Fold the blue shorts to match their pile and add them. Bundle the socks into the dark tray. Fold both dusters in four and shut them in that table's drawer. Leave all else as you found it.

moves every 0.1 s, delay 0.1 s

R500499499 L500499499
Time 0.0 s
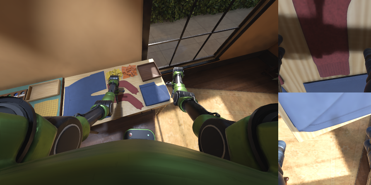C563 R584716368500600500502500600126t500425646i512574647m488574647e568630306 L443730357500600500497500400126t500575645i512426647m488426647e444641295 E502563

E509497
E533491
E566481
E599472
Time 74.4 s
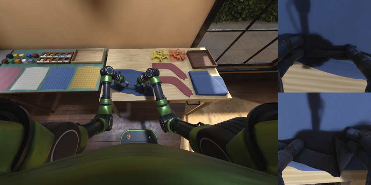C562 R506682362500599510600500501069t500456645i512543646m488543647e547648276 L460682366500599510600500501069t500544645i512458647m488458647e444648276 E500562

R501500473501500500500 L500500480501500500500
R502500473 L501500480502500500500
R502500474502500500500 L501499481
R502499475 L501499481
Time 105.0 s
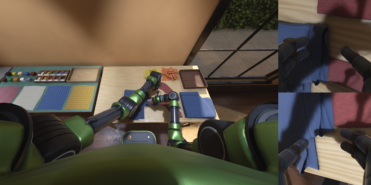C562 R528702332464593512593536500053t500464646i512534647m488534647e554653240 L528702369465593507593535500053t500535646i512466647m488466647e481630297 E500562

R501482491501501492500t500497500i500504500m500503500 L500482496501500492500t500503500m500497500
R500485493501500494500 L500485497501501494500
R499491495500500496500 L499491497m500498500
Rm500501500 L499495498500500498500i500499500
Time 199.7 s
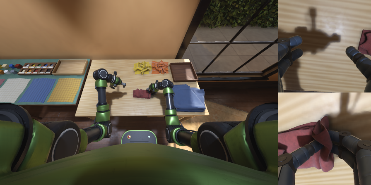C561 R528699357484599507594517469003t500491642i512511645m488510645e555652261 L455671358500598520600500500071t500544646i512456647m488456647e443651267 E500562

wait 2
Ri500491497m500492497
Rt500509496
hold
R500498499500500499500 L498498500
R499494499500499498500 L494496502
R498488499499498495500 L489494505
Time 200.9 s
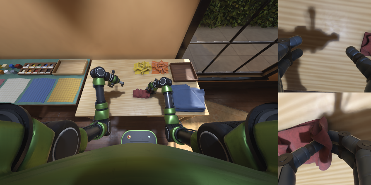C562 R526694357491599505595510471002t500491643i512511645m488510645e554652264 L450669360500598520600500500071t500544646i512456647m488456647e442650271 E500562

R489479499499497489500 L480491509
R486479499499496488500 L481491508
R483480499500496488500 L482492508
R480480499500495487500 L483492508
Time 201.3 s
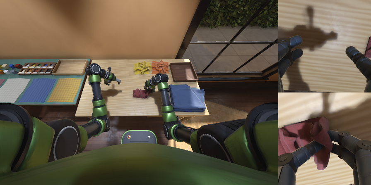C562 R523687357504600504597497475002t500491643i512511645m488510645e552651268 L444666364500598520600500500071t500544646i512456647m488456647e440648275 E500562

R478482498500495487500m500491497 L483493508
R476485499500495487500 L483493508
R476491498500496487500t500509496 L483493508
R476496499500496486500t500510496 L483493507
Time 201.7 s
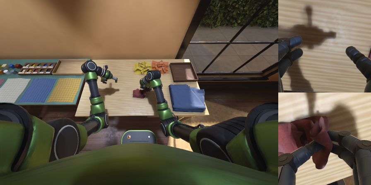C562 R516681357519598504596482481002t500491643i512511645m488510645e547649272 L438663367500598520600500500071t500544646i512456647m488456647e437647280 E500562

R475500499499497486500 L483493508
R474503499499497486500 L483494508
R474505499499497486500i500490496 L485495508501499500500
R475507499499497487500 L487495507502499500500
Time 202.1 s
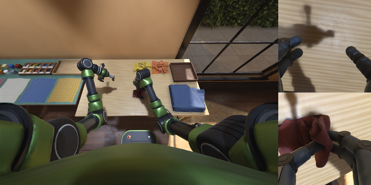C562 R508680357535593505593466485002t500492643i512511645m488510646e541647277 L432661370500598520600500500071t500544646i512456647m488456647e435645284 E500562

R477508499499497488500 L488494504503500500500
R479511498499497489500 L490494503505500500500
R480515498499497490500 L492494502506500500500
R483516499499498491500 L494496501507500500500
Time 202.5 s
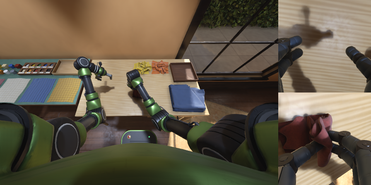C562 R500683357549587505587452489002t500492643i512511645m488510646e534644281 L427660372500597523600500500071t500544646i512456647m488456647e433644285 E500562

R488515499499498493500 L497497500506500500500
R493510499 L499498500
R496505499500499498500m500490496 L501498499502500501500
R499501499
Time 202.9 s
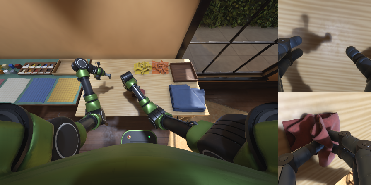C562 R495689357557582505582443492002t500492643i512511645m488510646e529642283 L425659373500595530600499500071t500544646i512456647m488456647e433645283 E500562

L501499499
hold
hold
R500500499
R498501500
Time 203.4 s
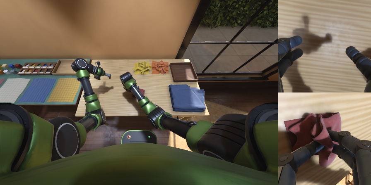C562 R494689357558582505582443492002t500492643i512511645m488510646e528641283 L425659373500595531600500500071t500544646i512456647m488456647e433645283 E500562

R496501500
R495501500
R494502500
R493502500
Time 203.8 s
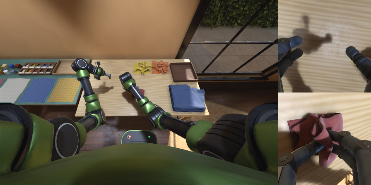C562 R493690357558582505582443492002t500492643i512511645m488510646e528641284 L425659373500595531600500500071t500544646i512456647m488456647e433645283 E500562

R494501500
R496501499
R498500499
hold
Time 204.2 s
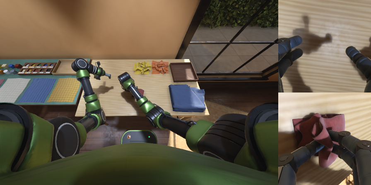C562 R491690357558582505582443492002t500492643i512511645m488510646e526640285 L425659373500595531600500500071t500544646i512456647m488456647e433645283 E500562

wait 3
R500499499
R499499499t500507497i500492497m500492497
Rt500506498i500493498m500494497
R498499499t500505498i500494498
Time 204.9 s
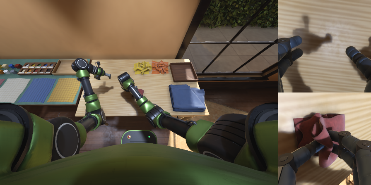C562 R490690357558582505582443492002t500492643i512511645m488510646e526640285 L425659373500595531600500500071t500544646i512456647m488456647e433645283 E500562

R498499499t500500501i500498499m500499499
R498499499t500492502i500505500m500506500
R498499499t500489503i500507501m500507501
R498499499t500486502i500510501m500511501
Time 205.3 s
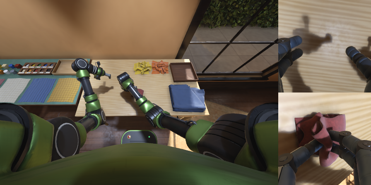C562 R489690357558582505582443492009t500488644i512513646m488513646e525640285 L425659373500595531600500500071t500544646i512456647m488456647e433645283 E500562

R498498499t500491501i500507501m500507501
Rt500493500i500507500m500507500
R498499499
R498499499t500496500i500504500m500504500
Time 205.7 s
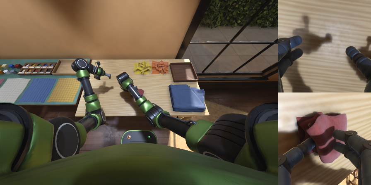C562 R488690357558582505582443492029t500476646i512522647m488522647e525639285 L425659373500595531600500500071t500544646i512456647m488456647e433645283 E500562

Rt500498500
hold
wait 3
R496495499500500502500t500497500i500503500m500503500
R492491499500500504500t500496500i500504500m500504500
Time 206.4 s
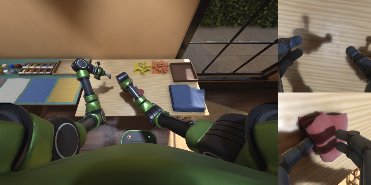C562 R488690357558582505582443492034t500474646i512525647m488525647e524639286 L425659373500595531600500500071t500544646i512456647m488456647e433645283 E500562

R488484499500500507500t500492500i500508500m500508500
R487480499500500509500t500497500i500503500m500503500
R492477499500500511500t500492500i500508500m500508500
R498476499501499513500t500497500i500503500m500504500
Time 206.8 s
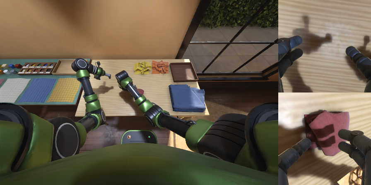C562 R484686357552585505585449492046t500468646i512531647m488531647e524639286 L425659373500595531600500500071t500544646i512456647m488456647e433645283 E500562

R508474499501498515500t500492500i500508500m500509500
R515473498501497516500t500497500i500503500m500503500
R521475498501496516500t500492500i500508500m500508500
R524480498501496517500t500497500i500504500m500503500
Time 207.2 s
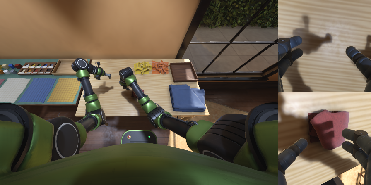C562 R484677357537593507593464493058t500462646i512537647m488537647e529641284 L425659373500595531600500500071t500544646i512456647m488456647e433645283 E500562

R525488497501497516500t500492500i500508500m500508500
R526494497502497515500t500497500i500504500m500504500
R528498497503497515500t500492500i500508500m500508500
R529499497503497514500t500496500i500504500m500504500
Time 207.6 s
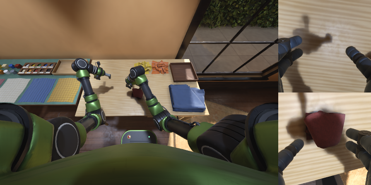C562 R492672357518598510598483497071t500455646i512543647m488543647e538645279 L425659373500595531600500500071t500544646i512456647m488456647e433645283 E500562

R526499497503498512500t500494500i500506500m500506500
R521499497502498509500
R513499498
hold
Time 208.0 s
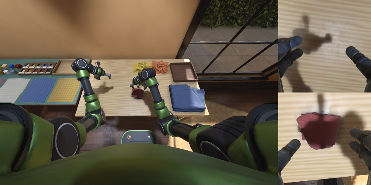C562 R500672356502599514600498500082t500450646i512549647m488549647e545649274 L425659373500595531600500500071t500544646i512456647m488456647e432645283 E500562

R502500499500500501500
hold
hold
hold
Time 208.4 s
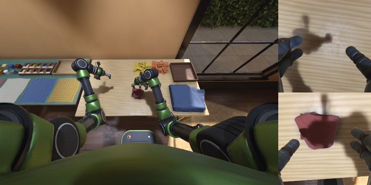C562 R501672356500599514600500500084t500449646i512550647m488550647e546649273 L425659373500595531600500500071t500544646i512456647m488456647e433645283 E500562

hold
R501503499499501501500
R502508498498503503500t500503500i500497500m500497500
R503515498497504505500t500502500
R504520498496506507500t500502500i500498500m500498500
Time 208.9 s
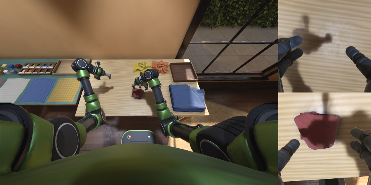C562 R502674356498599512600502498082t500450646i512549647m488549647e547649272 L425659373500595531600500500071t500544646i512456647m488456647e433645283 E500562

R505523498496507508500t500507500i500494500m500495500
R504524498496507509500t500504500i500496500
R504524498496507509500t500504500
R503524499496507508500t500502500i500498500m500497500
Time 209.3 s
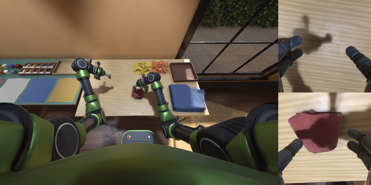C562 R502682355490599508599511490073t500455646i512544647m488545647e549650269 L425659373500595531600500500071t500544646i512456647m488456647e432645283 E500562

R502524499497505506500t500501500m500499500
R501524499498503504500t500504500i500496500m500497500
R501524499t500500499i500499500m500499500
R501523499
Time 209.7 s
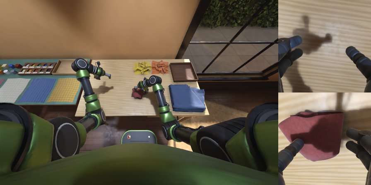C562 R503690355483599504597517484068t500457646i512542647m488543647e550651267 L425659373500595531600500500071t500544646i512456647m488456647e432645283 E500562

R501520499i500501500m500501500
R500515499t500499500
R500509499
hold
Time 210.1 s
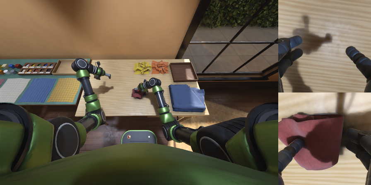C562 R503697355483598504597518484070t500456645i512542647m488543647e551651266 L425659373500595531600500500071t500544646i512456647m488456647e432645283 E500562

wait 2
Rt500501501
Rt500502501i500499500m500499500
R500500500t500507500i500496500m500496500
R499500500t500510499i500492499m500492499
R498500500500500501500t500502500i500498500m500498500
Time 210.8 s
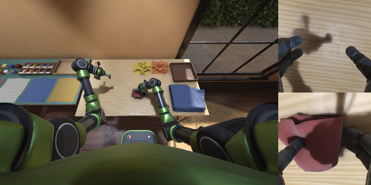C562 R503698355483598505597518484068t500457646i512542647m488542647e551651266 L425659373500595531600500500071t500544646i512456647m488456647e432645283 E500562

R498501500t500502500i500499500m500499500
R498501500t500506500i500495500m500495500
R498500500500500501500t500513498i500490499m500490499
R498500499t500514497i500489498m500489498
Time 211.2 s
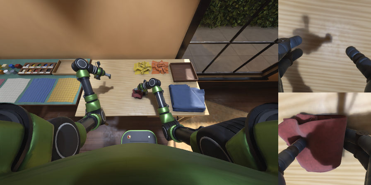C562 R502698355482598504597519484059t500462645i512538647m488538647e550651266 L425659373500595531600500500071t500544646i512456647m488456647e432645283 E500562

R498500499501500501500t500514497i500489498m500489498
R498501499501500501500t500510499i500491499m500492499
R498501500501500502500t500510499i500492499m500492499
R498501500500500502500t500506500i500495500m500495500
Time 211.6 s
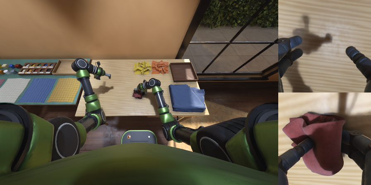C562 R501698356480598505597520484034t500475643i512526645m488526645e551651266 L425659373500595531600500500071t500544646i512456647m488456647e433645283 E500562

R498501500500500502500
R498501499t500502501i500498501m500498501
R498501499500500502500t500505499i500496500m500496500
R498501499t500504500
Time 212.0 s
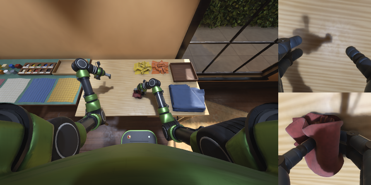C561 R500698356478597505596522484029t500477644i512523645m488523645e550651266 L425659373500595531600500500071t500544646i512456647m488456647e432645283 E500562

R498501500t500508498i500493499m500493499
R497501500t500509497i500492498m500492498
Rt500509497i500492498
R497501499t500509497i500492498m500493498
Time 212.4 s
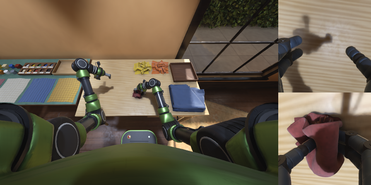C561 R499698356477597505596524484023t500480643i512520645m488520645e550651266 L425659373500595531600500500071t500544646i512456647m488456647e432645283 E500562

R497501499t500508498
R497501499
R497501500t500508498m500494499
R497501500
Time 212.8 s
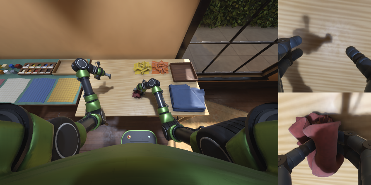C561 R498698356477597505596524484020t500482643i512519645m488519645e550651267 L425659373500595531600500500071t500544646i512456647m488456647e432645283 E500562

R497501500m500493499
R497501499i500493499
R497501499t500508498
R497502499i500492498
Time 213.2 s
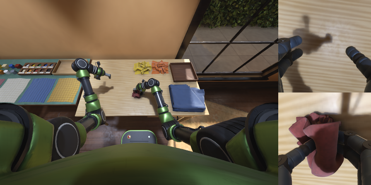C561 R497698356477597505596524484019t500482643i512519645m488518645e550651267 L425659373500595531600500500071t500544646i512456647m488456647e432645283 E500562

R497502499m500493498
Rt500509497i500492498
hold
hold
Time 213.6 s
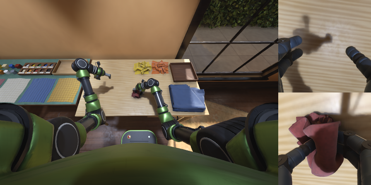C561 R497698357477597506596524484019t500482644i512518645m488518645e550651267 L425659373500595531600500500071t500544646i512456647m488456647e432645283 E500562

R500495499i500492498
R500488499
R500479499
R500471499t500509497i500492498m500493498
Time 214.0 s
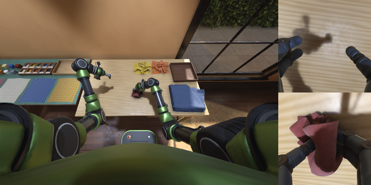C562 R497695356477597505596523484018t500483643i512517645m488517645e550651267 L425659373500595531600500500071t500544646i512456647m488456647e432645283 E500562

R501466500501500500500m500493498
R502464500502499499500
R505465502503498498500t500509497m500493498
R507465504504498498500
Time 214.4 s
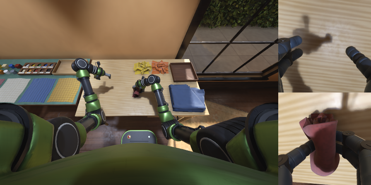C562 R497684357478597507596523485017t500483643i512517646m488517645e549650268 L425659373500595531600500500071t500544646i512456647m488456647e432645283 E500562

R509466506504498497500
R512466508504498497500
R514467510503498497500
R516468510503498498500
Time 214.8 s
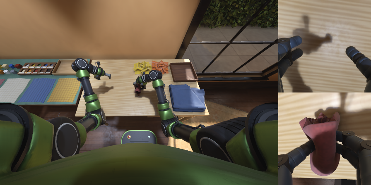C562 R500673359481598511597521489017t500483644i512517646m488517645e549650271 L425659373500595531600500500071t500544646i512456647m488456647e433645283 E500562

R514473509503498498500
R512479507
R508487505501499499500
hold
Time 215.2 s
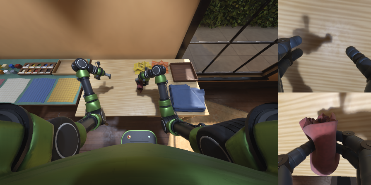C562 R505664362482598514598519491016t500483644i512517646m488517645e549648276 L425659373500595531600500500071t500544646i512456647m488456647e432645283 E500562

hold
hold
hold
hold
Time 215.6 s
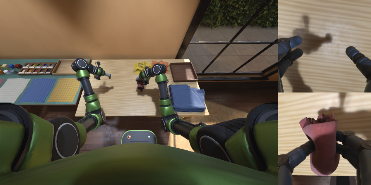C562 R505663363483598513598518491016t500483644i512517646m488517645e549648277 L425659373500595531600500500071t500544646i512456647m488456647e432645283 E500562

B501499500
B508496500
L501499499 B520492500
R502501501500500500500 L502500501500500500500 B532487500
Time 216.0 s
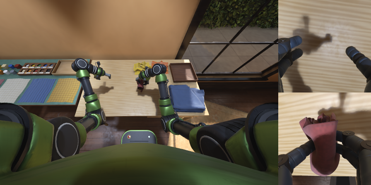C561 R505663364483598514598518491016t500483644i512517646m488517645e549648278 L425658374500595531600500500071t500544646i512456647m488456647e433645284 E500562

B541483500
B546480500
B548480500
B545481500
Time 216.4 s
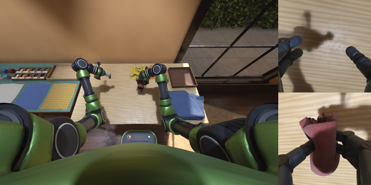C562 R505664363483598513598518491016t500483644i512517646m488517645e548648274 L425659373500595531600500500071t500544646i512456647m488456647e431645280 E500562

B538484500
L499498496 B529488500
B518492499
hold
